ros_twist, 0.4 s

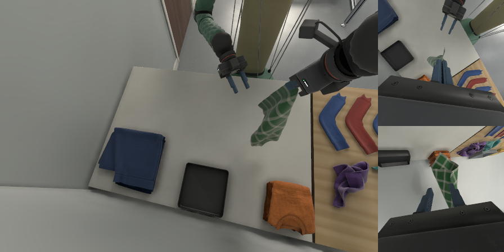R 611 -93 228, 80 52 -29, -55 84 0, 40. L 742 14 471, -26 -25 -93, -69 72 0, 2. Base. Camera 1038 -136 881, -32 -19 -93, -21 97 -13

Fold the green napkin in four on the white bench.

right_twist: {linear: {x: 0.012, y: 0.025, z: -0.001}, angular: {x: 0.00, y: 0.00, z: -0.26}}
right_gripper: {position: 0.040}
left_twist: {linear: {x: 0.015, y: -0.023, z: 0.000}, angular: {x: -0.03, y: 0.04, z: 0.66}}
left_gripper: {position: 0.000}
cmd_vel: {linear: {x: 0.000, y: 0.000}, angular: {z: 0.000}}
